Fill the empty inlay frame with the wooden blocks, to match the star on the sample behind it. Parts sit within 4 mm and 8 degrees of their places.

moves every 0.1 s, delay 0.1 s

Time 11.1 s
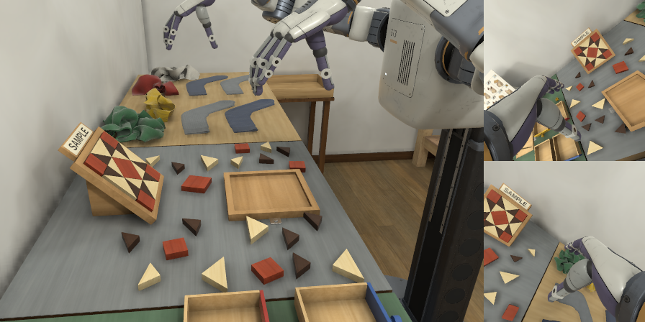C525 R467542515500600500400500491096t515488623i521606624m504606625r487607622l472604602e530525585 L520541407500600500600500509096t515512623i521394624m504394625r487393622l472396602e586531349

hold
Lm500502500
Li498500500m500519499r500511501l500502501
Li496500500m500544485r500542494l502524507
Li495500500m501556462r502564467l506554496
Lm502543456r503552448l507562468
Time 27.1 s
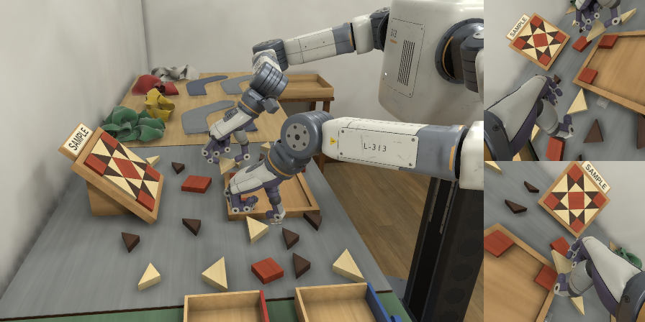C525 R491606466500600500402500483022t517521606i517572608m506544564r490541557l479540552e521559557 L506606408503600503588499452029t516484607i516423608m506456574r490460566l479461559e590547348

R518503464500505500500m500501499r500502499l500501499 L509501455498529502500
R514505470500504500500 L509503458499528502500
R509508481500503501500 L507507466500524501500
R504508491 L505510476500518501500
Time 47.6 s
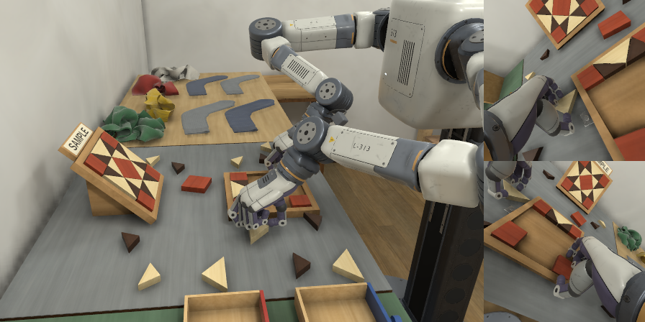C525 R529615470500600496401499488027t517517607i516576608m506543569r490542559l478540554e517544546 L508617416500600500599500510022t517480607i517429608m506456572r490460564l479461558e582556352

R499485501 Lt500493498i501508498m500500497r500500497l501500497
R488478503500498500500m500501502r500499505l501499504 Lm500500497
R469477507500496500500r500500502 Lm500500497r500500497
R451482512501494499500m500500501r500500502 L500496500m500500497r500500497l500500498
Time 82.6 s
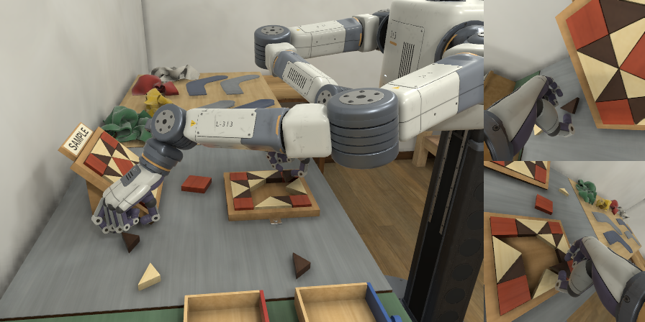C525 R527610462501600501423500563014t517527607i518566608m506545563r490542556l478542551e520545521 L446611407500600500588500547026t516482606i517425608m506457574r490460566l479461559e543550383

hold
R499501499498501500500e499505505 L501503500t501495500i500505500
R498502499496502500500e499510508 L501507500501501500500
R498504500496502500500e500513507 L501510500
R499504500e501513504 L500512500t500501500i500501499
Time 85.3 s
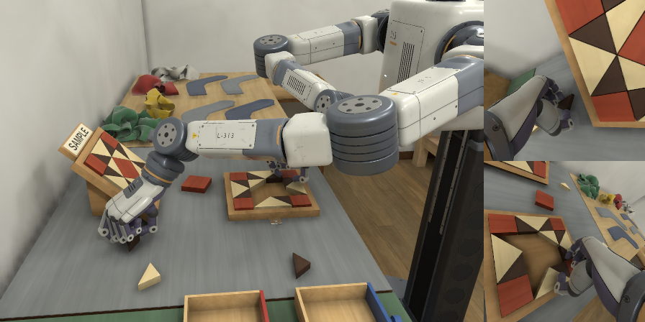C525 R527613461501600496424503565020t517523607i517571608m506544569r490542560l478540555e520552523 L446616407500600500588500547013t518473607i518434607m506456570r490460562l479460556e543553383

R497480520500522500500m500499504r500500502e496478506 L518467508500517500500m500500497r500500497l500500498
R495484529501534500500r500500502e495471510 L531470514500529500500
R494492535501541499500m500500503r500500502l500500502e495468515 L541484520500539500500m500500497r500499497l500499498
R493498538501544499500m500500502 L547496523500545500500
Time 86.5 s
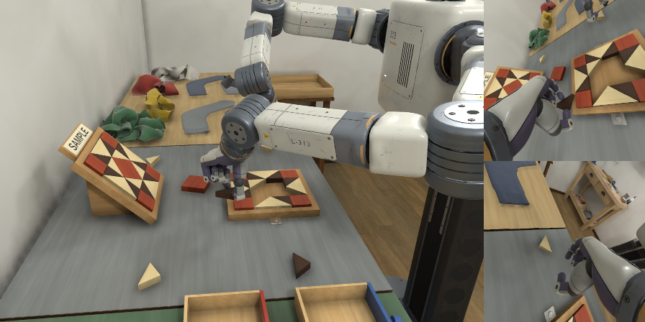C525 R519606505499600500577501564019t517523607i517571608m506543574r490541565l478539560e519529559 L498605432499600499531500405014t518473607i517434608m506455563r490457556l478458551e567549358

R494501535500540499500 L549500524500547499500
R495504531500534499500 L547501524500546499500e486503510
R496510525500527499500 L544501523500544499500
R497513516500518499500 L539504519500539499500
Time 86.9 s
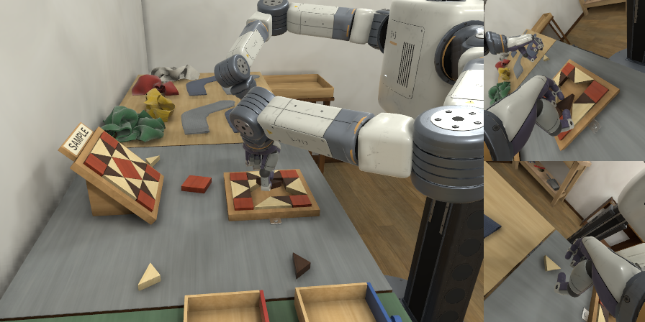C525 R517608518500600500598500518019t517523607i517571608m506543574r490540566l479539560e525531577 L518605441499600499467499406014t518473607i517434608m506454563r490457555l478458550e563551362

R498513507500509500500 L533509515500532498500
R499509502500503500500 L522512510500522498500
R500504500 L511512506500511499500
L504510503500504500500
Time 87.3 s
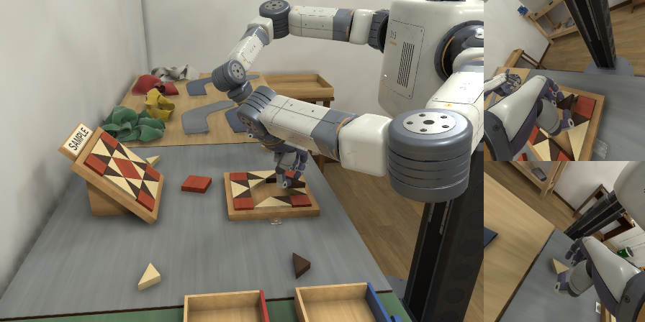C525 R516611520501600500600499509019t517523607i517571608m506543574r490540566l479539560e526533580 L528608446500600500438500422014t518473607i517434608m506454563r490457555l478458550e559553365

hold
L500501500
hold
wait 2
R500503500 L499501500498501497500
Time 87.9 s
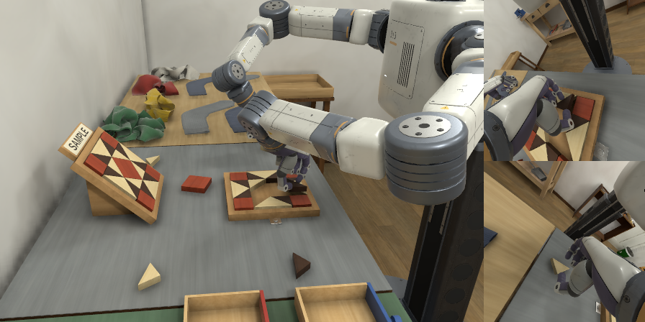C525 R517611520501600500600499510019t517523607i517571608m506543574r490540566l479539560e526534580 L528610446500600500437500423014t518473607i517434608m506454563r490457555l478458550e558555366

R500506500 L498502500496503495500
R500510500 L497503500496503495500
R501512499 L498504500
R501511499 L500506500499500499500
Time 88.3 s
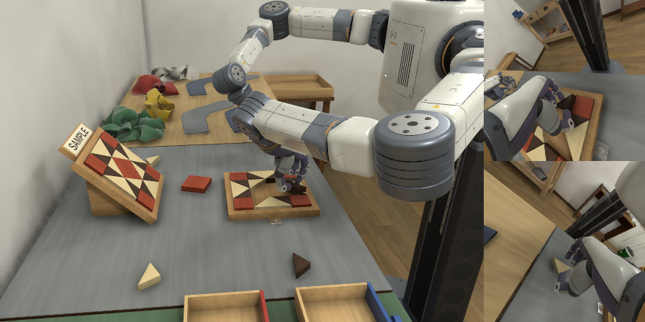C525 R516614520501600500600499510019t517523607i517571608m506543574r490540566l479539560e525536579 L527611446505600495434500425014t518473607i517434608m506454563r490457555l478458550e555555369

R501508499500500501500 L501508500
R500504500 L501507500
R500502500 L501506500
R500501500 L502503499
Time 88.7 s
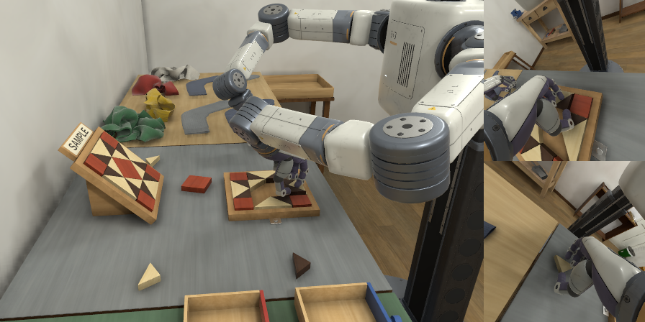C525 R517617520500600500600500510019t517523607i517571608m506543574r490540566l479539560e525537579 L528614446506600495434500425014t518473607i517434608m506454563r490457555l478458550e555556370

L503501499
R500500500
hold
hold
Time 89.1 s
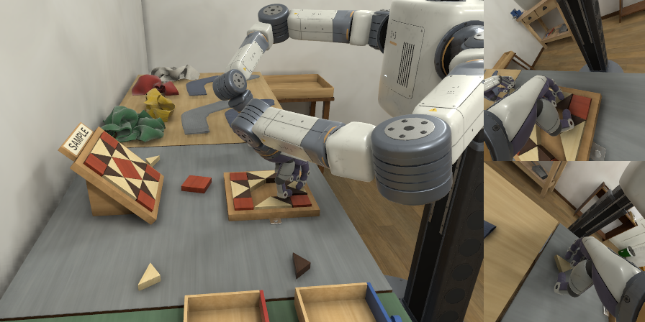C525 R517618520500600500600500510019t517523607i517571608m506543574r490540566l479539560e525537579 L529614446506600495434500425014t518473607i517434608m506454563r490457555l478458550e556556369

hold
hold
Rt500505500i500494500 Lt500497499i501504499
Lt499500500i500501500
Lt500502500i500498500
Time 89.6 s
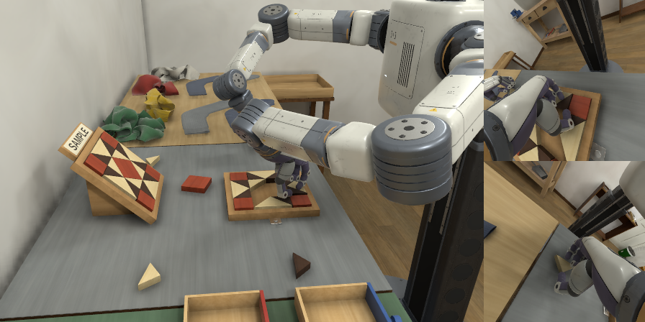C525 R517618520500600500600500510016t517525607i517568608m506543574r490540566l479539560e525537579 L529614446506600495434500425014t518473607i518434608m506454563r490457555l478458550e556556369

Rt500503500i501494500 Lt499505500i499496500
Rt500499499i501497499 Lt500504500i499495500m500500501
Rt500502498i501495497m500500498r500500498l500501498 Lt500502500m500501505r500501502l500501501
Rt500505497i501494496m500500497r500500497l500500497 Lm500502507r500502506l501502505
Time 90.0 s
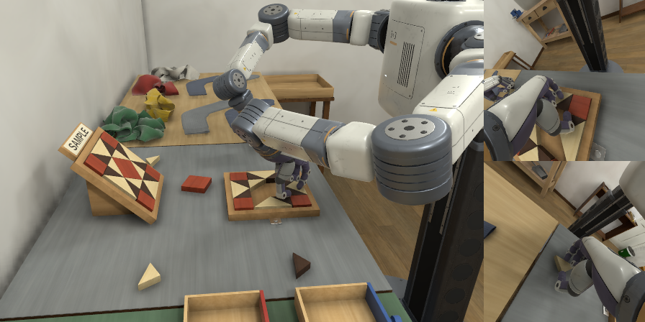C525 R517617520500600500600500510014t517525607i518564609m506543574r490540566l479539560e525537579 L529614446506600495434500425020t517477607i517430608m506454563r490457556l478458550e556556369

Rm500500497l501500497 Lm500502507r500502505l501503505
R500495500t500507497i501492497m500500497r500500497l501500497 L500496499m500501506r500502507l501502506e499494499
R500487500m500500497r500500497 L500487498500501500500m500500505
R501477493500493500500m500500497l500500498 L499480487500506500500r500500504l500500503
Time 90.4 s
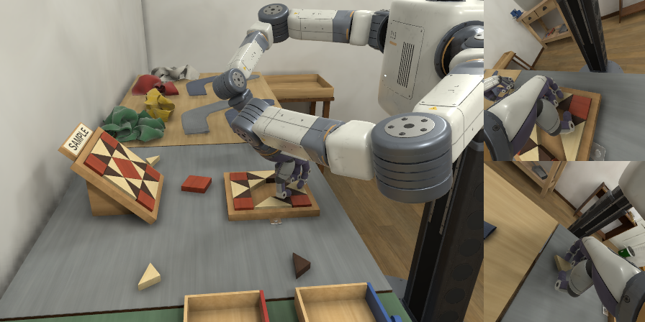C525 R517616520500600500600500510013t517526607i517566608m506543570r490540562l479539556e525536579 L528613446506600495434500425019t517477607i517429608m506457572r490460563l479461557e556556369

R502469482500482500500m500500497r500500497l500500498 L499481468501514501500r500500502
R503472467500471500500 L498486449502520501500l500500502
R503485456500462500500m500500497r500501497l500501498 L498494439502525501500r500500501e516490485
R504497450500456500500 L498499435502527501500e516491486
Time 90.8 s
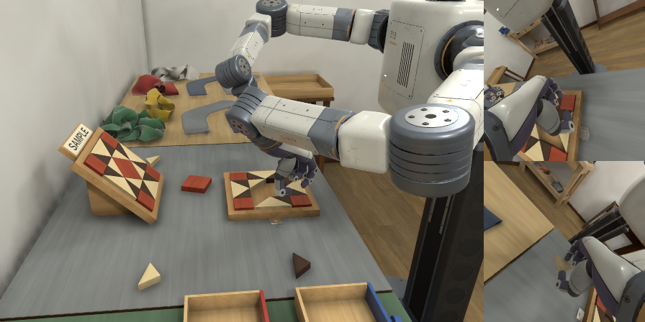C525 R518605511500600499592501539013t517527607i517566609m506543567r491540559l479539554e522531571 L528606431503600496419500441019t517477607i517429608m506456574r490460565l478461559e559552365

R504500449500454500500 L497501435502528501500e516492487
R505500450501455500500m500501498r499501499l500501499 L498501437501527500500e516494488
R505500451500455500500 L498500440501526500500e513489490
R505500450500454500500 L498504448501523500500e510487492
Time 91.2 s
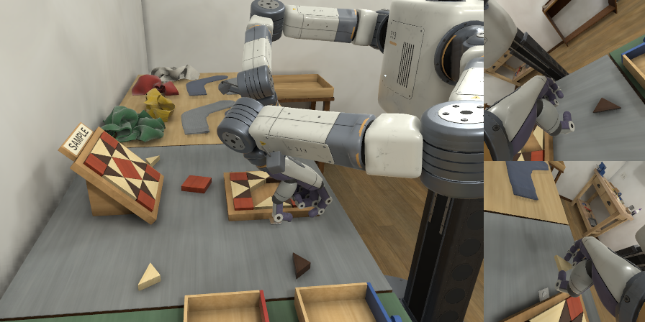C525 R519605487501600500541500591013t517527607i517566609m506544564r490541557l479541552e517530537 L527606401501600499402500481019t517477607i517429608m506456574r490460566l478461560e567547358

R505500451500454501500m500501499r500501499l500501499e506509450 L498510459500518500500e509493494
R505500451500455501500e506524459 L499513473500512500500e505500497
R505500451499455500500e508528466 L500513487e502502499
R504500452499456500500e509522469 L499510496499502500500e500500500
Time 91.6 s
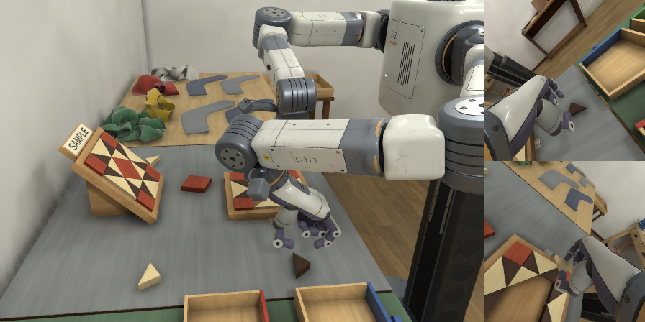C525 R522605466501600500475500597014t517527607i517566609m506545563r490542556l478542551e520537518 L526611389500600501400500499019t517477607i517429608m506456574r490460566l478461560e570546356

R504500454499458501500e509514473 Le499503501
R504503460499464501500e508512480
R503507468499470501500e506514487
R501510478499480501500e504517494
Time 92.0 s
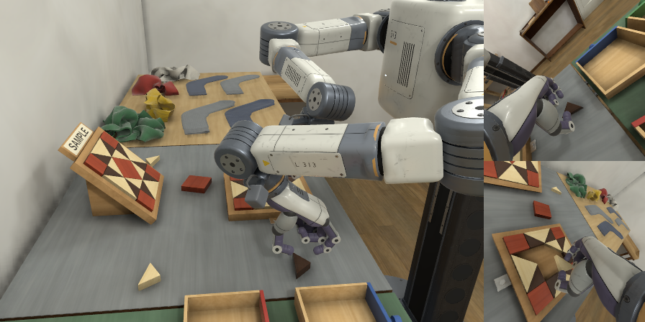C525 R523606448501600500429500570014t518527607i517566609m506545563r490542556l478542551e523543509 L526612388500600500400500500019t517477607i517429608m506456574r490460566l478461560e569546357

R500511489499490500500e502516499
R499509496499496500500e501511501
hold
hold
